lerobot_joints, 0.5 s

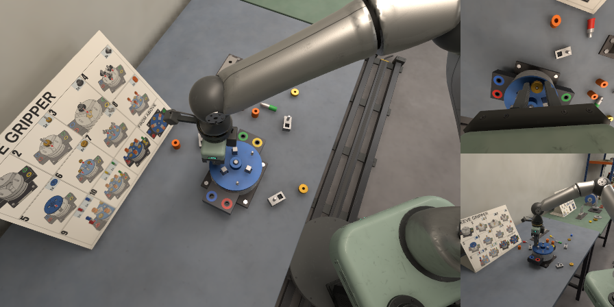R joints -10 47 58 96 -44 63 -165, 400 405 102, -1 0 -100, 91 -42 0, 31. Torso joints 523. Base. Camera 155 464 686, 37 -14 -92, -34 -94 1
{"j1.pos": -9.8, "j2.pos": 47.2, "j3.pos": 57.7, "j4.pos": 95.7, "j5.pos": -44.0, "j6.pos": 62.8, "j7.pos": -164.6, "grip.pos": 28, "t1.pos": 523.0, "forward.pos": 0.0, "left.pos": 0.0, "turn_left.pos": 0.0}

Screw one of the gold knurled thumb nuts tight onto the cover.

{"j1.pos": -9.8, "j2.pos": 47.3, "j3.pos": 57.7, "j4.pos": 95.8, "j5.pos": -44.0, "j6.pos": 62.7, "j7.pos": -164.5, "grip.pos": 0, "t1.pos": 523.0, "forward.pos": 0.1, "left.pos": -0.1, "turn_left.pos": 0.0}
